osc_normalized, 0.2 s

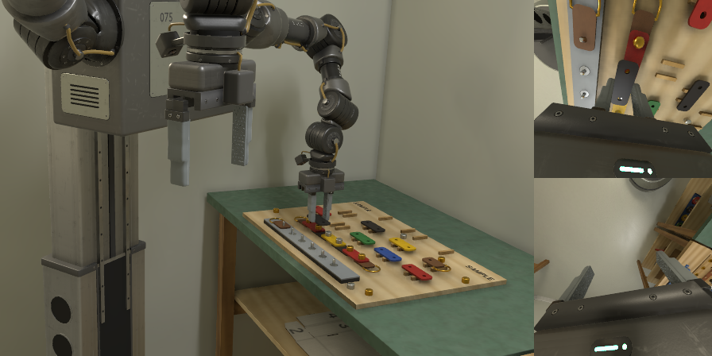R 485 -407 425, 0 0 -100, 0 100 0, 110. L 199 481 64, 0 0 -100, 57 82 0, 31. Base. Camera 941 -1050 627, -49 83 -27, 85 52 5

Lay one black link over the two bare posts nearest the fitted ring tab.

[0.000, 0.000, 0.000, 0.000, 0.000, 0.000, -1.00, -0.060, -0.223, -0.007, 0.000, 0.000, 0.000, 1.00, 0.000, 0.000, 0.000]
